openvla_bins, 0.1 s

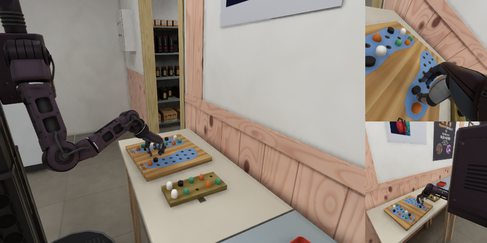R -119 139 894, 1 94 33, 92 -14 36, 27, tips 12 20 104, 20 59 105, 6 59 105, -8 35 50, -18 34 46. Camera 491, -2 -94 -33

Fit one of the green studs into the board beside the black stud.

133 127 119 128 124 127 86 128 128 128 128 128 128 128 128 128 128 128 128 128 128 128
